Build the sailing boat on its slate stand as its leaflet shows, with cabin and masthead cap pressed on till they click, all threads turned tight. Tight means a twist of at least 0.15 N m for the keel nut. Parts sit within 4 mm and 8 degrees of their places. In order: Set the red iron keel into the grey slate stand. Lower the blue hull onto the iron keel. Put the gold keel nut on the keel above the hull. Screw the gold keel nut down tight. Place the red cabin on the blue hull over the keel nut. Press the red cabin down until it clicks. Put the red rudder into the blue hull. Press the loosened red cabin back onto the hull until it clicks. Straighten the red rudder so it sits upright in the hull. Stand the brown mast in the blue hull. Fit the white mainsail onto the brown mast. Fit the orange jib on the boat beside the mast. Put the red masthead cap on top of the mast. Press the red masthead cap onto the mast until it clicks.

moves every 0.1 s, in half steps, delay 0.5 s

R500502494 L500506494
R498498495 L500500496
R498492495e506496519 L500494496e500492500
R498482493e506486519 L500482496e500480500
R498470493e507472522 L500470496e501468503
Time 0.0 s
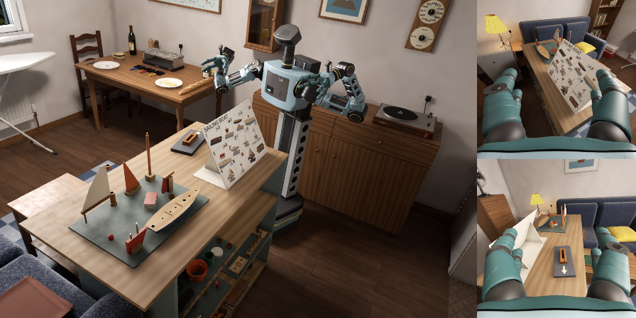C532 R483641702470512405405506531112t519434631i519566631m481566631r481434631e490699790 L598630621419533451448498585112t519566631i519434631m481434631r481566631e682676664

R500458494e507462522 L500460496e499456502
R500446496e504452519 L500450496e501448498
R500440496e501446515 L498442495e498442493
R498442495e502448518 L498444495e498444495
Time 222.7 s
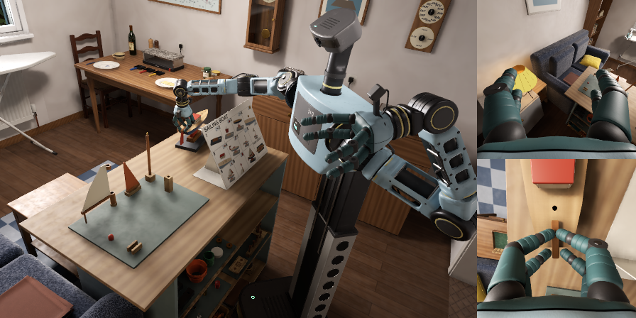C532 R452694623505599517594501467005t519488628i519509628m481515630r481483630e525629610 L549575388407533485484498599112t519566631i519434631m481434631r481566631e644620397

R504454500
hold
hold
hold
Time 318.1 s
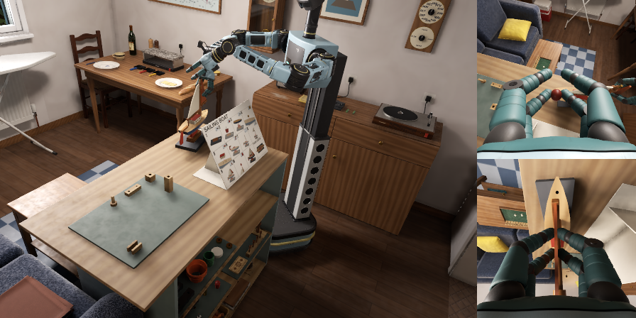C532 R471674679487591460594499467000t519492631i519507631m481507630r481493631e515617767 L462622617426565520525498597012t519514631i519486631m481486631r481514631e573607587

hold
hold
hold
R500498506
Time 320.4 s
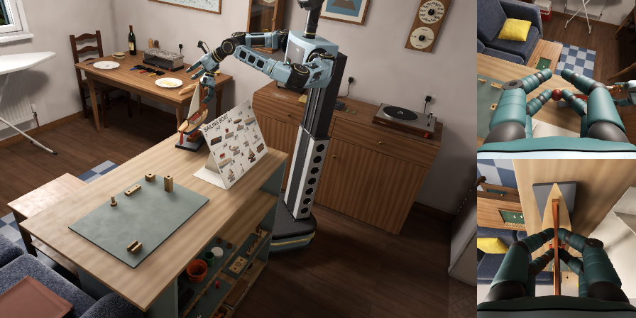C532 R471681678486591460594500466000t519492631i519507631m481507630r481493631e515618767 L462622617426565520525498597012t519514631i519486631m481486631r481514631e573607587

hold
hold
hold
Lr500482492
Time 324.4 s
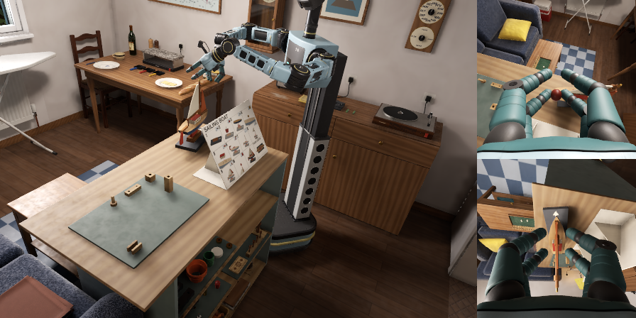C532 R482660709486591460594500465028t519478631i519522631m481522631r481478631e528609797 L462622617426565520525498597012t519514631i519486631m481486631r481514631e573607587

L502504601501506498500
L503506623501506498500
L502510636501506498500
L503516638501508496500r500482493
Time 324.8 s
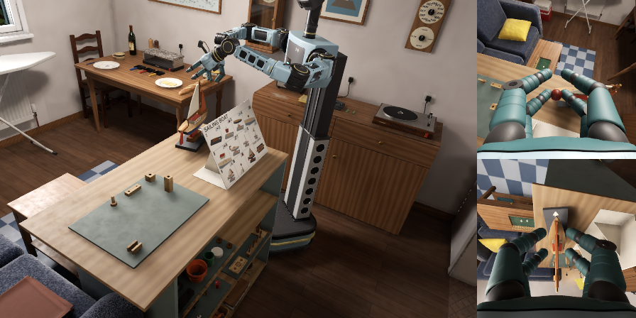C532 R482659709486591460594500465028t519478631i519522631m481522631r481478631e528609797 L462622619426565520525498597012t519514631i519486631m481486631r481514631e573607587

L504524636501508496500m500518492
L504536630501508496500
R499500502 L504548619
L503556593503504499500r500482492
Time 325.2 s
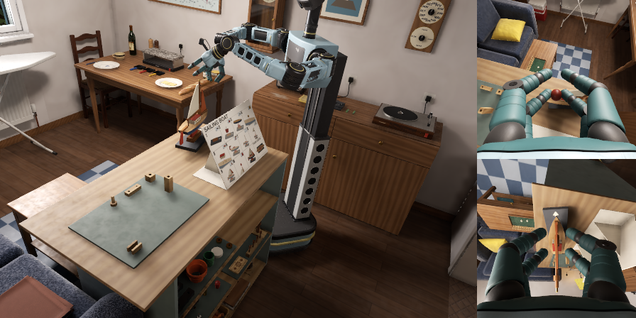C532 R482659709486591460594500465028t519478631i519522631m481522631r481478631e528609797 L462623637428565523528497596012t519514631i519486631m481486631r481514631e568607591

L502554563502504501500
L503542533
L501524515500502500500
hold
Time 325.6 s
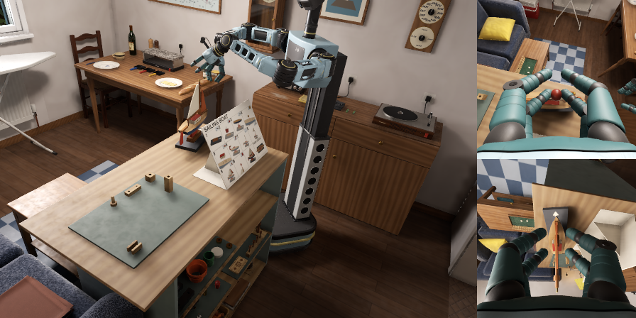C532 R482659709486591460594500465028t519478631i519522631m481522631r481478631e528609797 L463628658430567526531496595012t519514631i519486631m481486631r481514631e561608599

hold
hold
Lm500518491
hold
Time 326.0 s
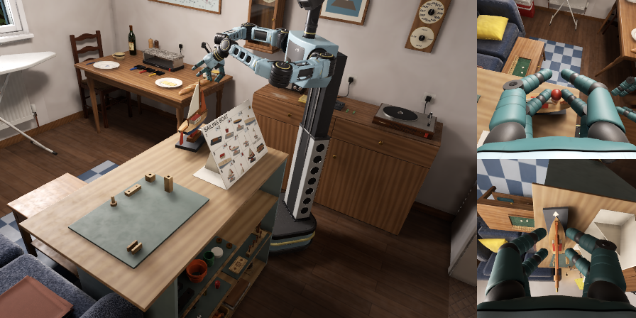C532 R482659709486591460594500465028t519478631i519522631m481522631r481478631e528609797 L463636666430566528533495594012t519514631i519486631m481486631r481514631e559611602

hold
L499502504r500482491
hold
L498502506m500518492
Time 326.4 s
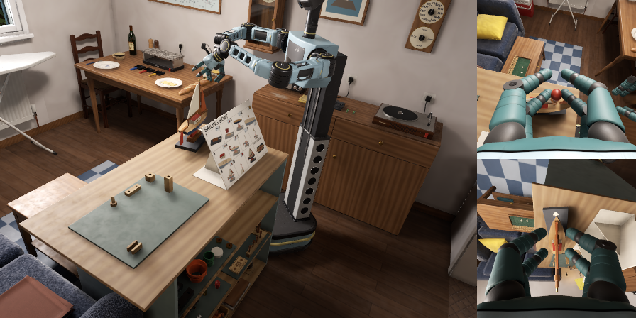C532 R482659709486591460594499465028t519478631i519522631m481522631r481478631e528609797 L463636666431567528533495594012t519514631i519486631m481486631r481514631e559611602

hold
hold
hold
hold
hold
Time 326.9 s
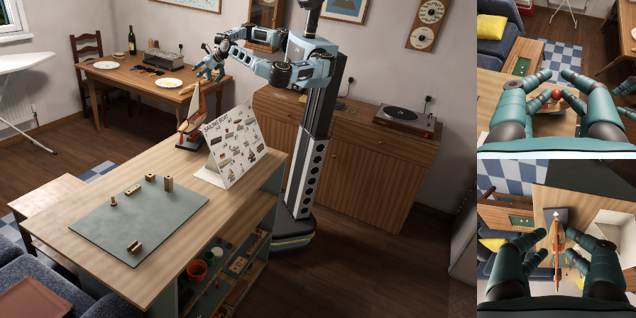C532 R482659709486591460594500465028t519478631i519522631m481522631r481478631e528609797 L463636666431567528533495594012t519514631i519486631m481486631r481514631e558611603

hold
L500506500
L501512498
L501514498
L502514501
L501516503
L500518504
L500520504
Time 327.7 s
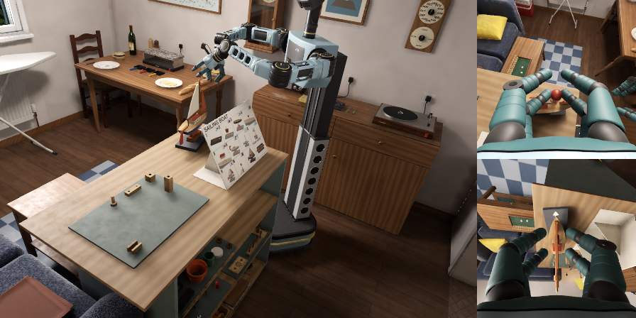C532 R482659709486591460594500465028t519478631i519522631m481522631r481478631e528609797 L463636666431567528533495594012t519514631i519486631m481486631r481514631e558611602

L501520503m500518493
L499514502
L499508502r500483492
hold
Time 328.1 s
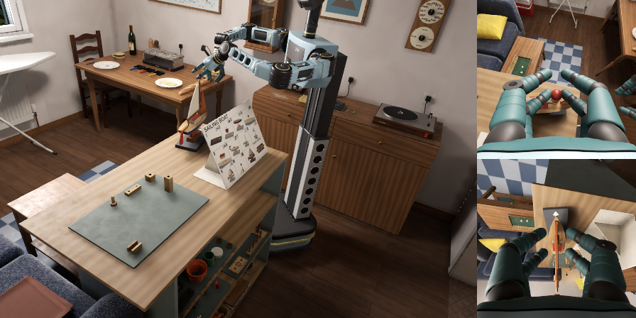C532 R482659709486591460594500465028t519478631i519522631m481522631r481478631e528609797 L463639666431567528533495594012t519514631i519486631m481486631r481514631e559612602

hold
Lm500519492
hold
Lt500507500i500493500m500511494r500490494
